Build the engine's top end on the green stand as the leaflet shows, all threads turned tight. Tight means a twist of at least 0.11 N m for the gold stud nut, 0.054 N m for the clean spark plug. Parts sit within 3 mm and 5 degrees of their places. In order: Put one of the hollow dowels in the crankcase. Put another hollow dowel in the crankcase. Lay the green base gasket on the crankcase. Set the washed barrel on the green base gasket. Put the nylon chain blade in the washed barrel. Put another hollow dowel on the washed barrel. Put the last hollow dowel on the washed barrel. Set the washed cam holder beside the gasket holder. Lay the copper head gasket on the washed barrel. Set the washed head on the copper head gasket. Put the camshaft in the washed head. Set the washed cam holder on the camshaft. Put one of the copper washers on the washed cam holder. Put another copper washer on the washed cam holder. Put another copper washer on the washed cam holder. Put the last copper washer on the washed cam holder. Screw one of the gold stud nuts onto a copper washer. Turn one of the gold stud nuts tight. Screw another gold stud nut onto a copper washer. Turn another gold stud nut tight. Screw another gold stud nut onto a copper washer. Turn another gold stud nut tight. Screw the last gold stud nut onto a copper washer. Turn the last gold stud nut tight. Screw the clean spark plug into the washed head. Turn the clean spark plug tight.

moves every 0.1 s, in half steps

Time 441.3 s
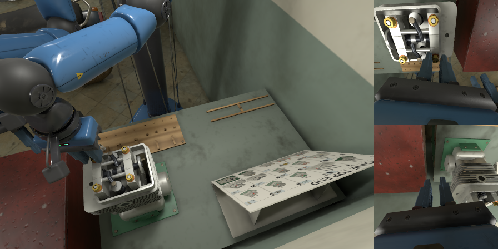C557 R405610301522591464585500552020e397587396 L442603291500600500402500481019e475553364

L499500502500396500500
L500500500500396500500
L500500500500394500500
L502498501500394500500
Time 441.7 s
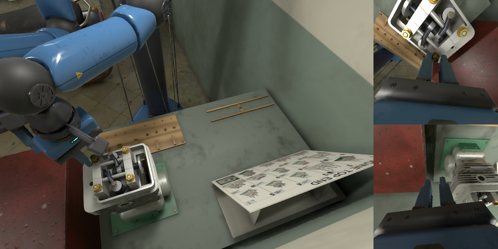C557 R405610301522591464585500552020e397587396 L441603291500600500446500416019e475553364

L502498501500396500500
L500500500500396500500
L499500502500396500500
L499500502500396500500
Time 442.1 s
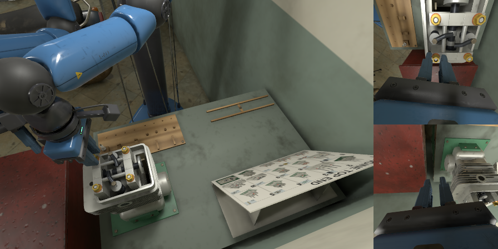C557 R405610301522591464585500552020e397587396 L442603291500600500522500403019e475553364

L500500500500396500500
L500498500500394500500
L500498500499394502500
L500500500499396502500
